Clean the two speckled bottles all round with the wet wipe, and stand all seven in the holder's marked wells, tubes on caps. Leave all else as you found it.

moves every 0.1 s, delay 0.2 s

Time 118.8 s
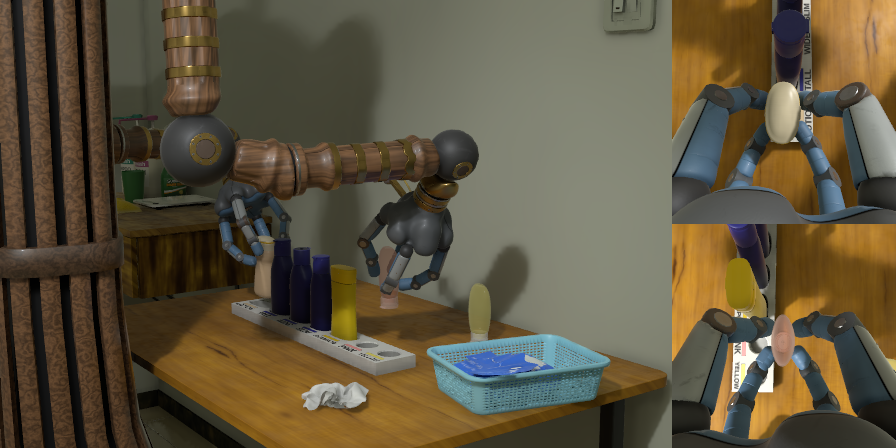C509 R523584666467580549591542493034t500472677i525501677m499526678r472501677e449521594 L461587741535578448472456415043t500532678i533499678m501469678r473501678e364516705

R494523495500500501500 Li490504495r510496495
R499513499
R499504500
R499500500
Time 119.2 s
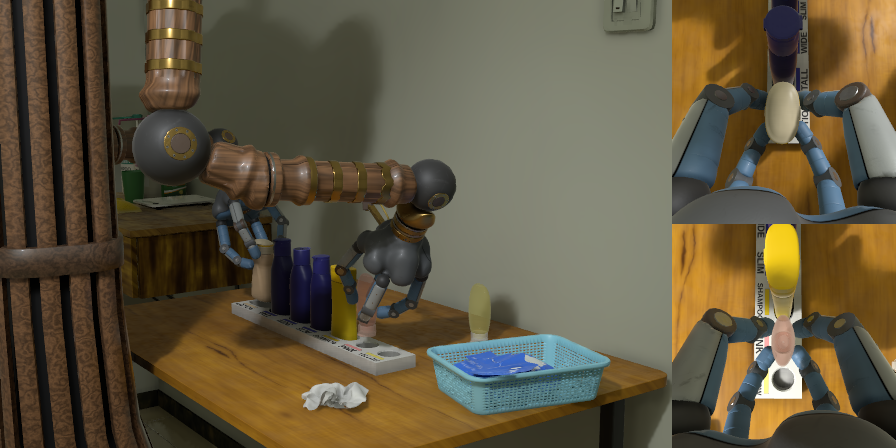C509 R515595660466580550590543493033t500472677i525501677m499526678r472501678e444519586 L461588740535578447472455415043t500532678i533499678m501469678r473501678e364515705

hold
hold
R500501500 L499501500500498499500i490505496m496508496
R500503500500499501500 L498503500500496498500
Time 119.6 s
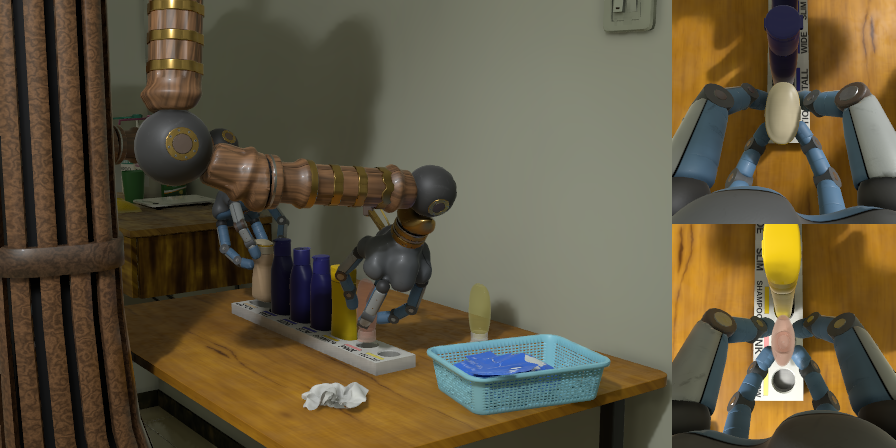C509 R515597660466580550590543492033t500472677i525501677m499526678r472501678e444519587 L461588740535578447472455415043t500532678i533499678m501469678r472501678e364515705

R499504500 L497505499500497499500
R499505500 L498505499e496499501
R499505500 L499505500
R499505500 L499505500
